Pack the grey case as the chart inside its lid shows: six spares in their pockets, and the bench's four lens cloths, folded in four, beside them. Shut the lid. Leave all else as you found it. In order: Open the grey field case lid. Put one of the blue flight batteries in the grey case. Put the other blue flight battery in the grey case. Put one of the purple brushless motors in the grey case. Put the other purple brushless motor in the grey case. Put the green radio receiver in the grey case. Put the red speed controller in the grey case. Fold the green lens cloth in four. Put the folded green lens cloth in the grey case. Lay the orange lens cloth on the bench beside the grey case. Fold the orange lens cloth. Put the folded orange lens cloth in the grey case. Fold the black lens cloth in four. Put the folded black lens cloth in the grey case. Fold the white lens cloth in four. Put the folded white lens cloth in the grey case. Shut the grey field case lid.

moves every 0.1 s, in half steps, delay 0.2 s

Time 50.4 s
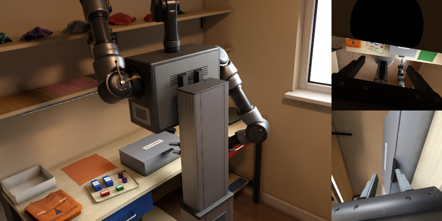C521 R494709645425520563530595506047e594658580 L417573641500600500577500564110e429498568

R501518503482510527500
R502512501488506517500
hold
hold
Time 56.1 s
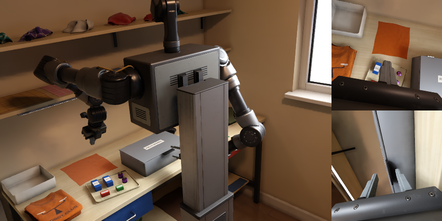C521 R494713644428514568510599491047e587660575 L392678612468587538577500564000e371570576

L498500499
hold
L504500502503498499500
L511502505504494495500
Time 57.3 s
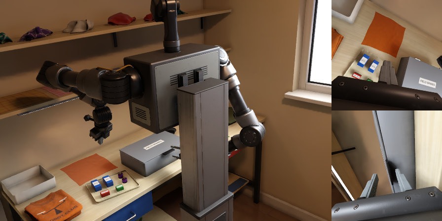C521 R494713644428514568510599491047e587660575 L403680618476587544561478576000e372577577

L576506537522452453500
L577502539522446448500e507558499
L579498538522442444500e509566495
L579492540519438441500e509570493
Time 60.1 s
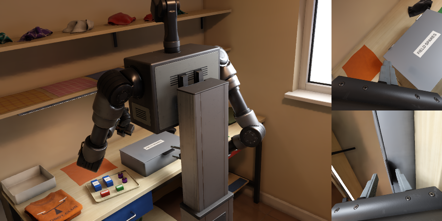C521 R494713644428514568510599491047e588660575 L426686644483577562593533484000e409662543

L475530467498454473500e517512475
L478528471499460478500e514512478
L481524474498468484500
L485518478498476488500
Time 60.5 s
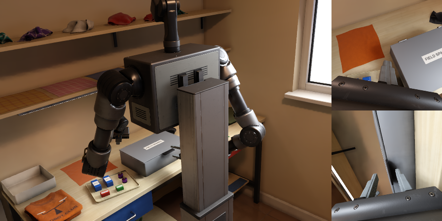C521 R494713644428514568510599491047e587660575 L419693637480582553597510522000e415665537

L491512485499482491500
L495506491500490496500
hold
hold
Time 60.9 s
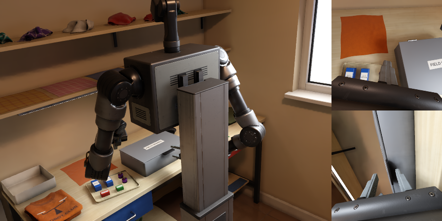C521 R494713644428514568510599491047e587660575 L416697632478585549592501540000e417667533

L499500502500500500500
hold
hold
L517502542494502498500
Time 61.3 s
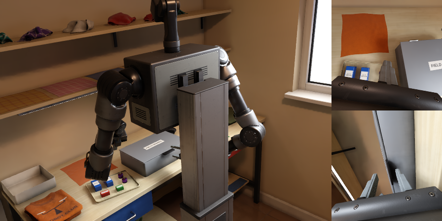C521 R494713644428514568510599491047e587660575 L416698632478585548591500541000e418667533

L533504581489504495500
L540506600485504494500
L537510592483504495500
L533512581484504496500
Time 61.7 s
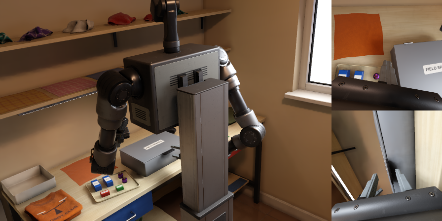C521 R494713644428514568510599491047e587660575 L420698643481588544592500540000e421666543

L527514570485504494500
L522516561485504494500
L521520559485504494500
L518524554487504495500e505450576
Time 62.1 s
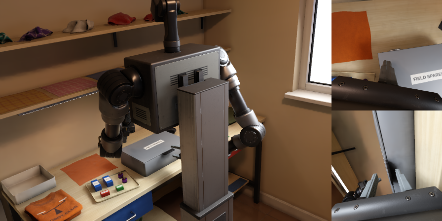C521 R494713644428514568510599491047e587660575 L426701660486593534593500537000e427660564

L515528548487506495500
L510538537489504495500
R498500499 L505546528493502497500
R491498507 L503538514
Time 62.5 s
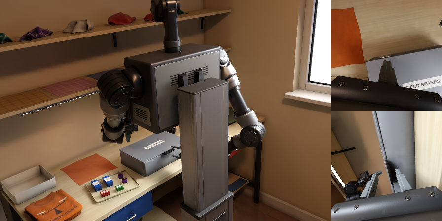C521 R494713644428514568510599491047e588660575 L430707671491596525594500534000e428649581

R485496515 L500524504
R481494520 L500514500
R481494520 L498510499
R480494522 L498512499
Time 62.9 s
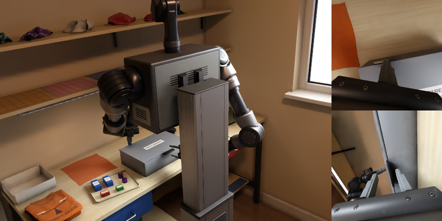C521 R492713646428514568510599491047e586661576 L430714673491597523594500534000e430643587

R482496521 L498516499
R487498514
hold
hold
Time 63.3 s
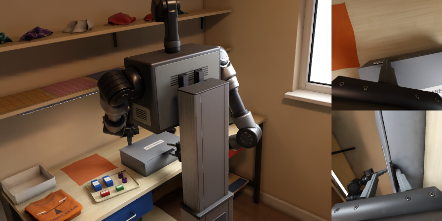C521 R489711650428513568510599491047e584662578 L430714673491597523594500534000e430643588

hold
hold
hold
R498502506
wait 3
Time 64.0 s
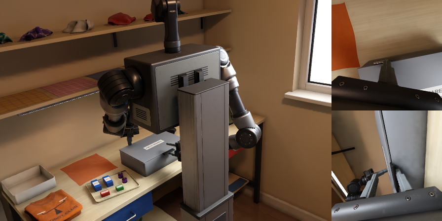C521 R488711650428513568510599491047e583663579 L430714673491597523594500534000e430643588

R499498502
R499494502
R498492504
R498490504
R498488504
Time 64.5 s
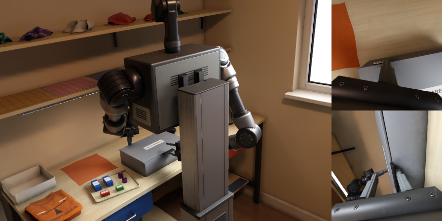C521 R488711650428514568510599491047e584663579 L430714673491597523594500534000e430643588

R499488502
R502488501
R502488501
R500486500
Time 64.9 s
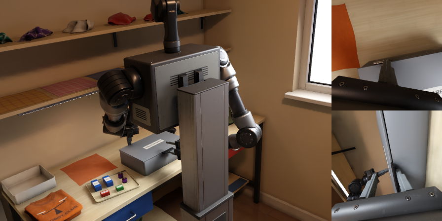C521 R488709651428514568510599491048e584662579 L430714674491597523594500534000e430643588

R500486500
R502486501
R502486501
hold
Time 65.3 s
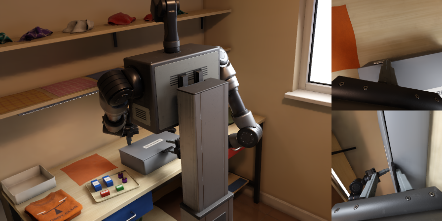C521 R488707651428514568510599490048e585662578 L429714674491597524594501534000e429643588

hold
hold
hold
hold
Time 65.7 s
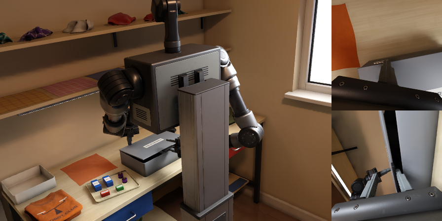C521 R488705650428513568510599491047e586662578 L430714673491597524594500534000e430643588

R497498503 L494494493
R497496503 L490472487
R497492503 L484460482
R500486500 L479466474
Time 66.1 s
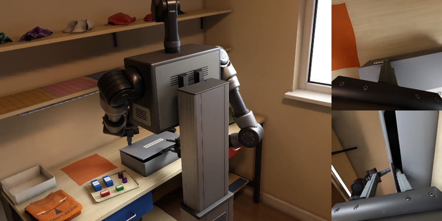C521 R488705651428514568510599491047e586662578 L430713673492597523594500533000e429644587

R500484500 L476476470
R500484500 L474480469
R497484501 L471484466
R497484503 L468486463
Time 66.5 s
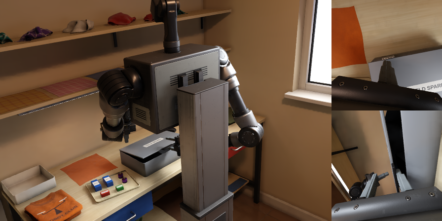C521 R488703651428514568510599491047e586661578 L426706668492597523594500534000e428648581

R497482503e506498507 L464488456
R497484503 L459490452
R497484503 L456492446
R496484505 L454494444
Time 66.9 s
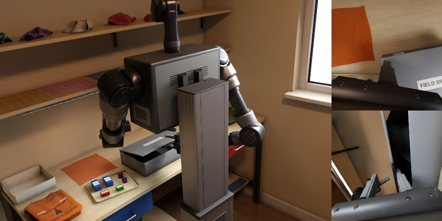C521 R487700651428514568510599490047e587661578 L420703660492597523594500533000e428654574

R497484503 L451496442
R497484503 L453498443
L469500461
hold
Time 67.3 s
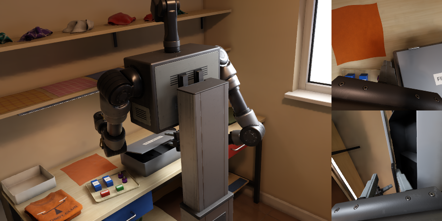C521 R487696652428514568510599491047e588660578 L410701649492597523594500534000e430659567

L498500499
hold
hold
hold
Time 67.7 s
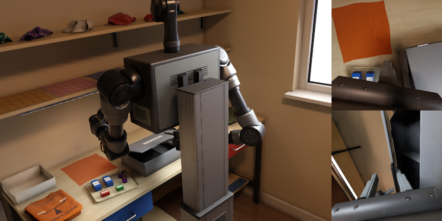C521 R486695652428514568510599491047e588660578 L406701644492597523594500534000e432661564

hold
R501498498
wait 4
Le506504496
Le511508489
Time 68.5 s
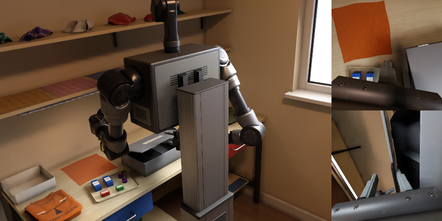C521 R487695652428514568510599491047e588660578 L406701644492597523594500534000e432661564

hold
Le508508486
hold
R500498500 Le509508484
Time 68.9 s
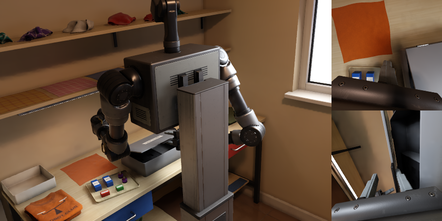C521 R487695652428514568510599491047e588660578 L406701644492597523594500534000e433662563

R495480507 L495500481500496500500
R488458512 L490502452500490500500
R484446517498500499500 L487504438500486500500
R481446518497500497500 L489504434500486500540
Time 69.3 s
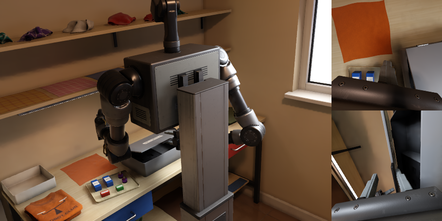C521 R486694652428514568510599491047e588660578 L406701642492597523594500534000e435664560

R478448521497500497500 L495504439500486500540
R477450523497500497500 L501504442500488500540
R476452525497500497500 L507504442498490499540
R475452528497500497500 L511504444498494499540
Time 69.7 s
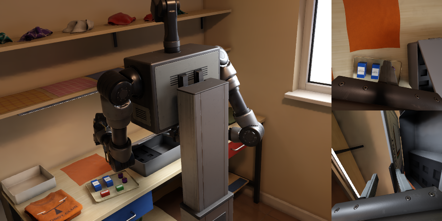C521 R483683656429516568512599489047e587661579 L404702629490597522590500544000e439668550

R472454529497500497500 L514504443498496499540
R471458531497500497500 L516502442498496499540
R469462532495500496500 L518502442498494499540
R468464534493500495500 L521502441498494499538
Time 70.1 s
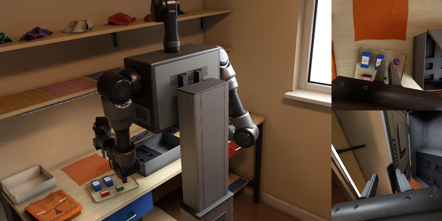C521 R477673662429520568514598486047e581665583 L406703617489597521588500548018e446671541

R465466537492500492500 L523504440498496499500
R465468537491500490500 L527504442498496499500
R464470539489500489500 L531504443496496498500
R463474541488500488500 L534502447496496498500
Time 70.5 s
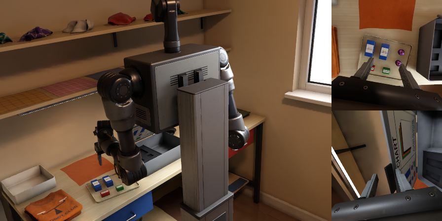C521 R471665669430526567519597482047e571669590 L411703605489597520586500551070e453672531

R460478542488500488500 L525502463
R460482542488500488500 L512500483
R460486544488500486500
R460488544488500486500
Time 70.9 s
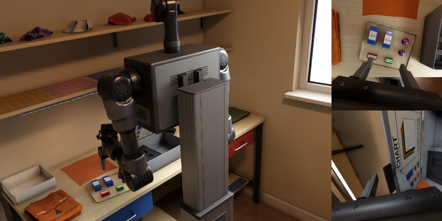C521 R463660677433537564526593474047e555673600 L417704595489598518584500554070e459672522

R458492543488500488500e422490556
R460494544488500488500
R462498543488500486500
R463500541488500486500
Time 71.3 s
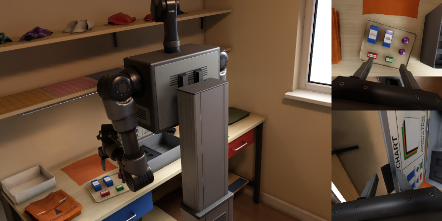C521 R454657686437548560535587466047e538672611 L417704594489598517584500554070e460672522

R474500530491500492500
R489500515
hold
hold
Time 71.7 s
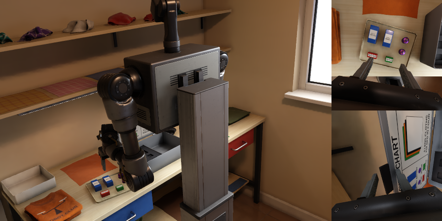C521 R446657694441558556542581460047e527668623 L417704594489598517584500554070e460672522

hold
hold
hold
hold
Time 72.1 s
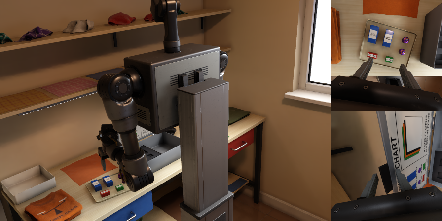C521 R447657694441559556542581459047e526668622 L417703594489598517584500554070e460672522

R500502500
hold
R500500500
hold
